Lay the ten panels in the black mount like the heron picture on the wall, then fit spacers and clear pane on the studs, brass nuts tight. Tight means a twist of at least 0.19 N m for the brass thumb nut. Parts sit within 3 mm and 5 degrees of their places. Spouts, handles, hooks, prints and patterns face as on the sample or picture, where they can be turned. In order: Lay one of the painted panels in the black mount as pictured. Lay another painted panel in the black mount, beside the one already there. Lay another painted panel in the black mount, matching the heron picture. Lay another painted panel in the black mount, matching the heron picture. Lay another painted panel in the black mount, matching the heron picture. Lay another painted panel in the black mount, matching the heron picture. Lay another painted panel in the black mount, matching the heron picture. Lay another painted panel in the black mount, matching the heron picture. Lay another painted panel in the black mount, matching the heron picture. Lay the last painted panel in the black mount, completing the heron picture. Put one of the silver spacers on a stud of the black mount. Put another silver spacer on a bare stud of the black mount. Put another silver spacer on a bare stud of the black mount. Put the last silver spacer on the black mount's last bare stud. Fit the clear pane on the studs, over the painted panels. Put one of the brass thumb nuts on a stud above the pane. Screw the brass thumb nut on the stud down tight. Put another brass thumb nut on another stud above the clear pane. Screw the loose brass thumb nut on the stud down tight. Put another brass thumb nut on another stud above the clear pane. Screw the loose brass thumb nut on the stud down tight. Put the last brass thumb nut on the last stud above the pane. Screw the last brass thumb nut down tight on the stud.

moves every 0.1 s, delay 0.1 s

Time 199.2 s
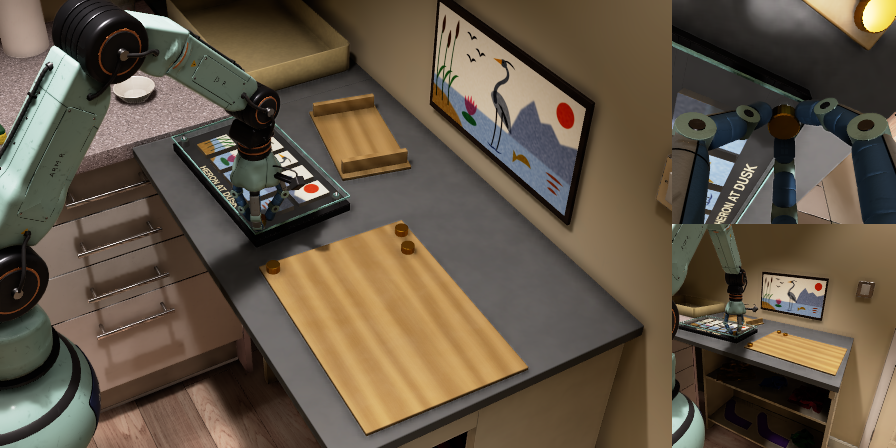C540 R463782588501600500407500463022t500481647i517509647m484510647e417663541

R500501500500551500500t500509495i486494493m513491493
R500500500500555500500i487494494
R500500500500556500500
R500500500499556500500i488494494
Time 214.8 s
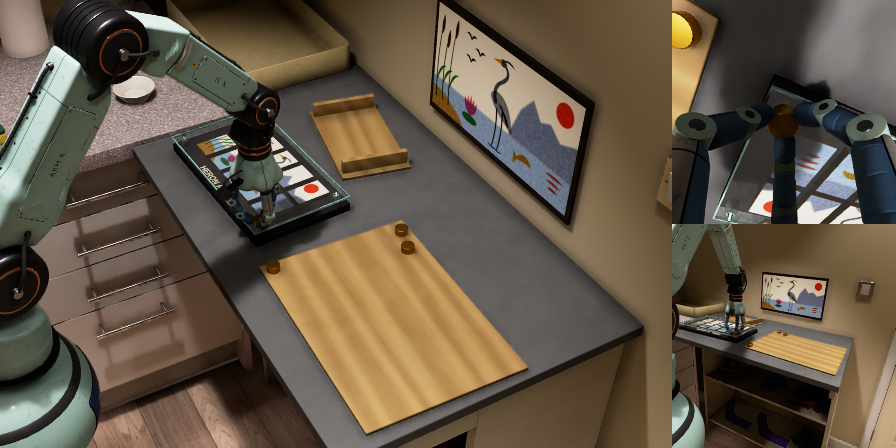C540 R463782589500600500464500593019t500482646i515508646m486509646e417664541

R499499500499551500500
R499500500500550500500
R499499500500541500500
R499499500500532500500
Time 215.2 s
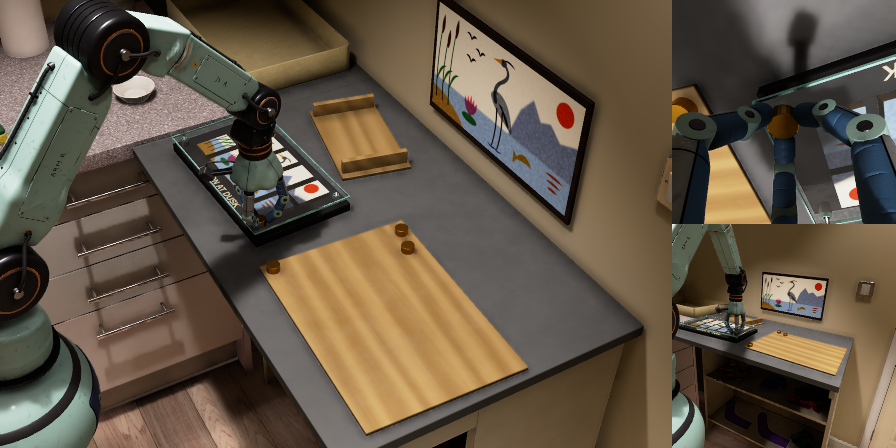C540 R463782589500600500547500589019t500482646i515508646m485509646e417664541

R499500500500527500500
R499499500500526500500
R499499500500526500500
R499499500500526500500
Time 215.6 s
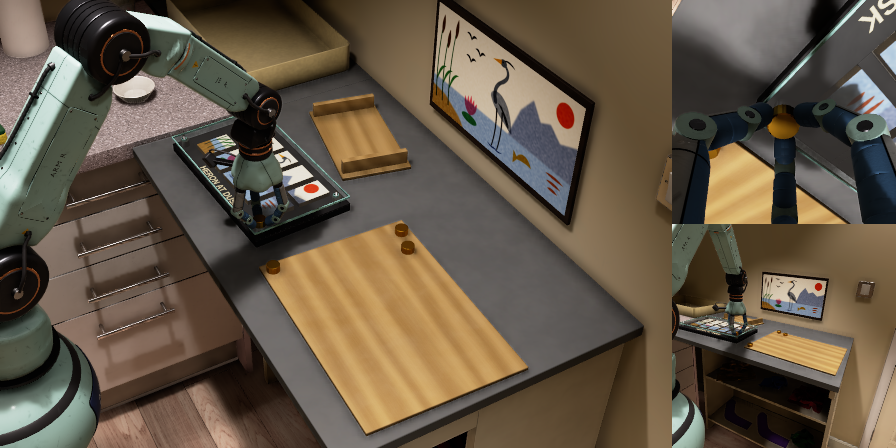C540 R463782589500600500578500562019t500482646i515508646m486509646e417664541

R499499500500527500500i484492491
R499499500500527500500
R499499500500526500500m514489491
R499499500500525500500
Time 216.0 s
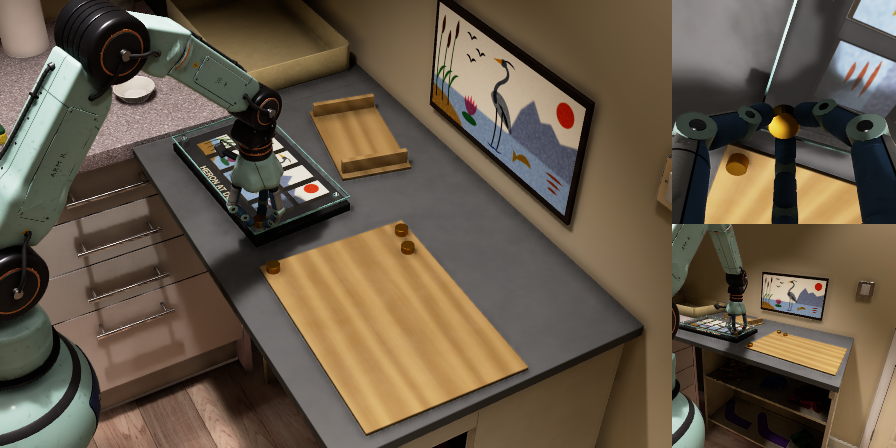C540 R463782588499600500595500531019t500482646i515508646m486510646e417664541

R499499500500520500500
R499499501500513500500
R499499501500509500500
R500500500500498500500i483494491m513488492
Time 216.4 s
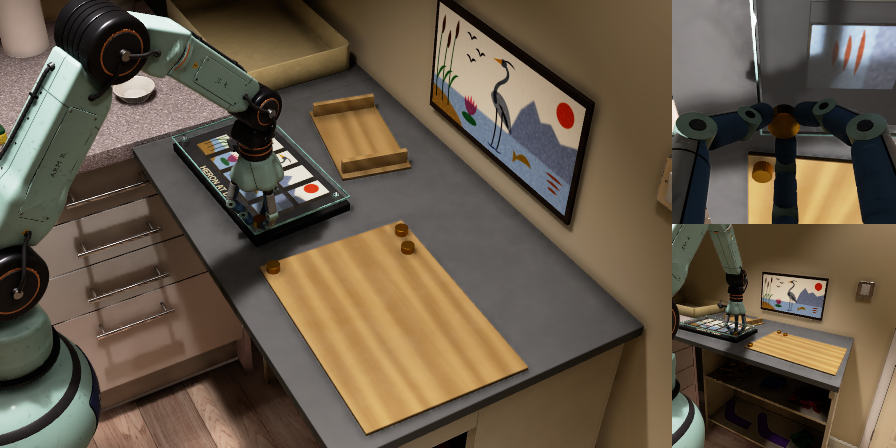C540 R463782588499600500600501503019t500482646i515508646m486510646e417664541

R500500500500495500500
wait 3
Rt500514493i481492490m516488490
R500500500500501500500t500515493i480491489m517487489
R500500500500502500500
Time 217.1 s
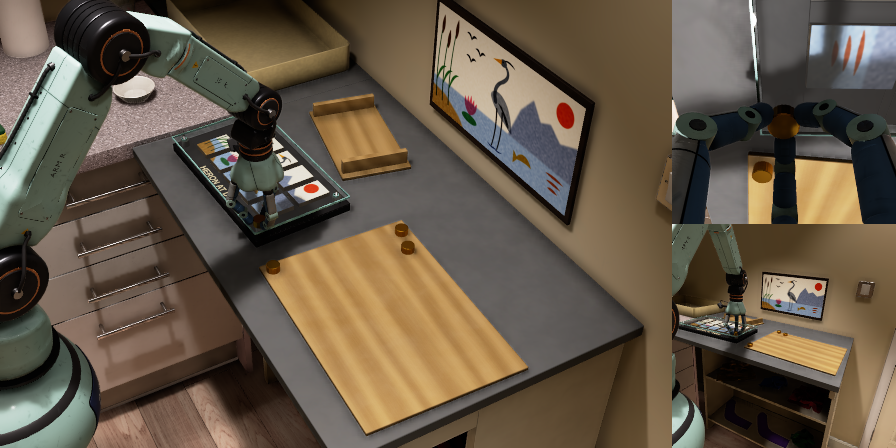C540 R463782588499600500600501504019t500482646i515509646m485509646e417664541

R500500500500503500500
R500500500500505500500t500515492
R500500500500507500500
R500500500500507500500
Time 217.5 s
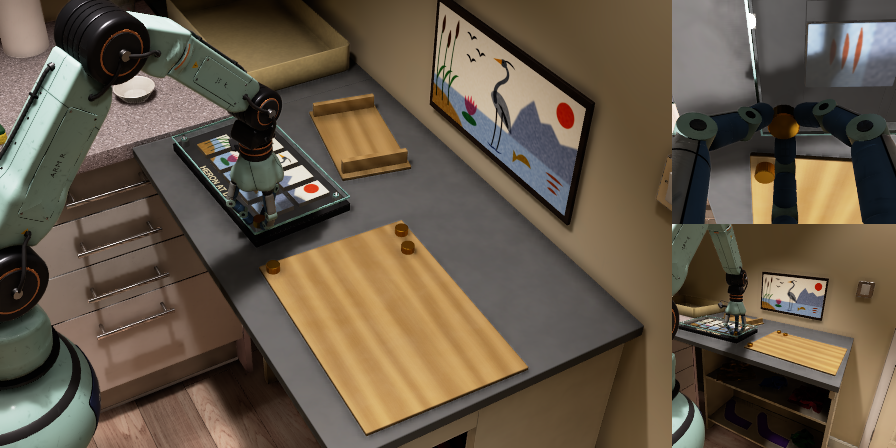C540 R463782588499600500600501498019t500483646i515508646m486510646e418664541

R500500500500507500500
R500500500500508500500
R500499500500508500500i479492489m517486489
R500499500500508500500
